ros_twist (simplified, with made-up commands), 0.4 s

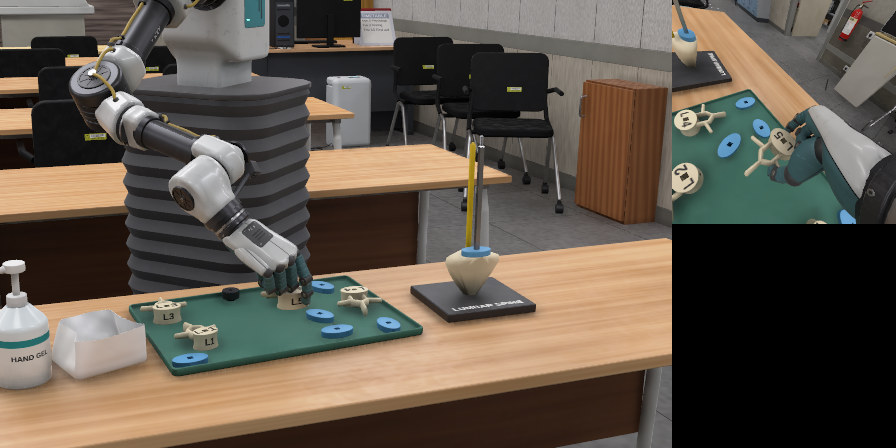R 415 -517 79, 8 35 -94, 98 -17 2, 35, tips 15 11 124, 15 80 125, 6 44 64, -10 42 57, -22 41 52. Base. Camera 1070 -1768 575, -40 88 -26, 91 42 1

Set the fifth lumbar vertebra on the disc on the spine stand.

twist: {linear: {x: 0.139, y: 0.130, z: 0.209}, angular: {x: 0.01, y: 0.01, z: 0.08}}
gripper: {position: 0.020}
thumb: {thumb_x: 0.000, thumb_y: 0.000, thumb_z: 0.000}
index: {index_x: 0.000, index_y: 0.000, index_z: 0.000}
middle: {middle_x: 0.000, middle_y: 0.003, middle_z: -0.004}
ring: {ring_x: 0.000, ring_y: 0.000, ring_z: 0.000}
little: {little_x: 0.000, little_y: 0.000, little_z: 0.000}
cmd_vel: {linear: {x: 0.000, y: 0.000}, angular: {z: 0.000}}
